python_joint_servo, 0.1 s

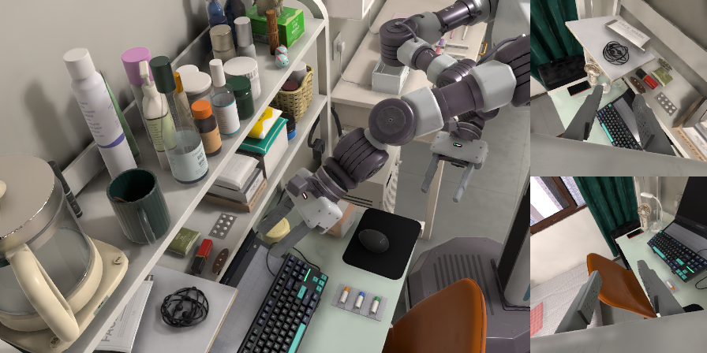R joints 83 -23 -91 106 -45 -62 -48, 324 377 402, 43 81 -41, 86 -50 -10, 60. L joints -33 136 3 79 -22 -1 -31, 669 612 525, 72 37 -59, 46 -89 0, 49. Torso joints 825. Camera 540 1176 1248, 14 -70 -69, -99 -10 -11
right.servo_j([1.451, -0.409, -1.595, 1.852, -0.791, -1.080, -0.829])
right.gripper.move(0.060)
left.servo_j([-0.576, 2.371, 0.053, 1.383, -0.389, -0.017, -0.538])
left.gripper.move(0.049)
torso.move(0.825)

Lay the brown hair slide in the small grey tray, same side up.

left.servo_j([-0.600, 2.376, 0.062, 1.363, -0.384, -0.011, -0.534])
left.gripper.move(0.055)
